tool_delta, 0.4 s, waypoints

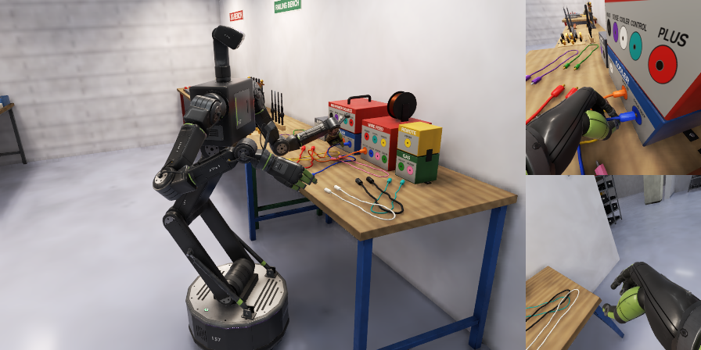R 124 438 1138, 62 61 48, 60 1 -80, 19, tips 15 23 124, 15 71 125, 6 43 74, -10 40 66, -22 39 59. L 415 602 2074, 53 82 21, 35 1 -94, 0, tips 16 -43 122, 17 -53 123, 6 -44 69, -10 -40 62, -21 -39 56. Base. Camera 1457, -2 34 94, 100 5 0

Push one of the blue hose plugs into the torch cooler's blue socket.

R500500500500500500499t500500500i500500500m500500499r500500499l500500500 L508501501500500500500t501490496i501508497m500500503r500499502l500500502 B500500500
